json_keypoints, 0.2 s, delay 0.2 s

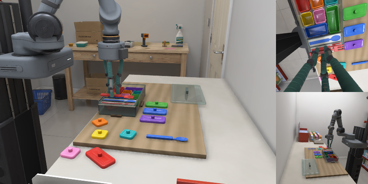R 388 7 109, 0 1 -100, 86 51 0, 22. Base. Camera 644 -830 409, -17 93 -33, 98 18 0
{"arm": {"points": [387.8, 6.2, 228.9, 369.9, -3.5, 108.9, 405.8, 18.0, 109.0]}, "base": [0.0, 0.0, 0.000]}

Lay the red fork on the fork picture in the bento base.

{"arm": {"points": [389.3, 22.4, 224.1, 378.5, 3.5, 105.6, 395.8, 13.7, 104.2]}, "base": [0.0, 0.2, 0.000]}
